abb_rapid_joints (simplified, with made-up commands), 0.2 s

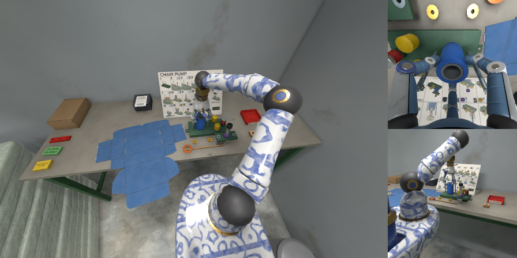R joints -133 -50 -105 97 -50 74 -19, 535 7 114, 1 0 -100, 54 84 1, 52, tips 0 -34 146, 29 17 146, -29 18 147. Torso joints 481. Base. Head -10 51. Camera 15 138 679, 61 -11 -78, -17 -99 0
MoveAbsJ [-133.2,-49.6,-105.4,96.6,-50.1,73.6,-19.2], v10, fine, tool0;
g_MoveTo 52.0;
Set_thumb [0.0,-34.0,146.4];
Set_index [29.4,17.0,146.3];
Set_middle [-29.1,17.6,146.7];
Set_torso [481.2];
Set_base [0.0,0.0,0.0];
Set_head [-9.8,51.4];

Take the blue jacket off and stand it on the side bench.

MoveAbsJ [-133.0,-49.2,-104.9,96.1,-49.7,74.3,-19.5], v30, fine, tool0;
g_MoveTo 37.3;
Set_thumb [0.0,-16.7,140.6];
Set_index [9.4,5.7,138.0];
Set_middle [-6.7,3.9,137.1];
Set_head [-9.9,51.2];
